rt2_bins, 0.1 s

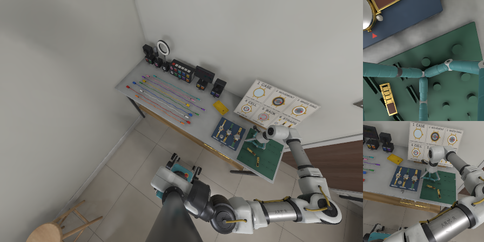R 570 -366 -16, 0 0 -100, 55 -84 0, 5, tips 0 -9 165, 8 4 166, -8 5 166. Base. Camera 134 18 953, 31 18 -93, 49 -87 -1

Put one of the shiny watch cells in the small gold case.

0 128 128 130 128 128 128 255 128 128 128 127 128 128 128 128 128 128 128 128
